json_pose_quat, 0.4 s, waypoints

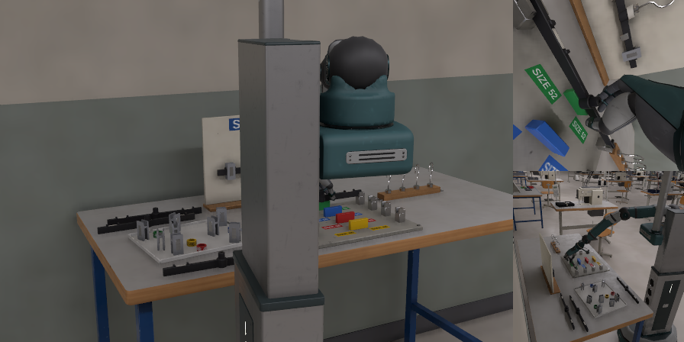R 257 726 56, 42 12 -90, -27 96 0, 24, tips 15 26 124, 22 65 125, 4 65 125. Base. Camera -372 -1104 593, 21 95 -23, 98 -21 -1
{"arm": {"position": [0.257, 0.726, 0.056], "rotation": [0.221, -0.132, 0.966, 0.029], "gripper": 0.024, "thumb": [0.015, 0.026, 0.124], "index": [0.022, 0.065, 0.125], "middle": [0.004, 0.065, 0.125]}, "base": [0.000, 0.000, 0.000]}

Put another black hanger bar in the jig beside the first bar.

{"arm": {"position": [0.257, 0.726, 0.065], "rotation": [0.222, -0.132, 0.966, 0.029], "gripper": 0.025, "thumb": [0.015, 0.027, 0.124], "index": [0.022, 0.067, 0.125], "middle": [0.004, 0.067, 0.125]}}
